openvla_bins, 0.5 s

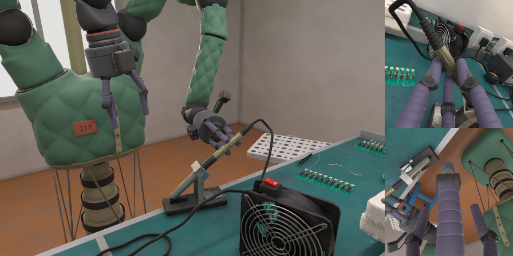R -142 -26 587, 16 91 38, -95 24 -19, 74. L 88 39 657, 33 35 -87, -59 -64 -48, 24. Camera 401, -3 -94 -33

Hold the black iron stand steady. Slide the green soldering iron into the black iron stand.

128 128 128 128 128 128 186 125 79 153 129 128 128 192
